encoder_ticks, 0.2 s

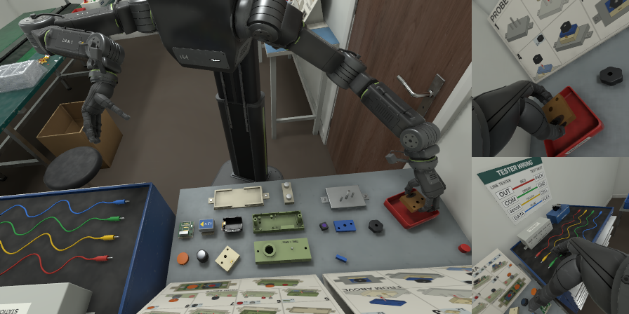R joints 96 50 -93 138 42 -75 160, 481 -63 1190, 39 71 -58, 75 -61 -24, 81, tips 13 -10 103, 18 89 104, 3 90 105, -11 90 102, -24 88 86. L joints -34 42 47 71 59 -43 -8, 220 715 860, 0 -1 -100, -73 -68 1, 45, tips 13 -11 105, 20 -68 105, 6 -68 105, -8 -35 47, -18 -35 42. Torso joints 836. Base. Camera 745 453 1563, -55 -35 -76, -40 91 -13
3137,2613,985,3613,2522,1193,3866,81,13,-10,103,18,89,104,3,90,105,-11,90,102,-24,88,86,1658,2530,2580,2851,2719,1562,1960,45,13,-11,105,20,-68,105,6,-68,105,-8,-35,47,-18,-35,42,836,0,0,2048

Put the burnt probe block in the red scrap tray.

3137,2613,985,3613,2522,1193,3866,81,13,-10,103,18,89,104,3,90,105,-11,90,102,-24,88,86,1669,2529,2569,2834,2715,1575,1954,30,14,-34,100,19,-57,104,4,-56,102,-8,-36,47,-18,-35,42,836,0,0,2048
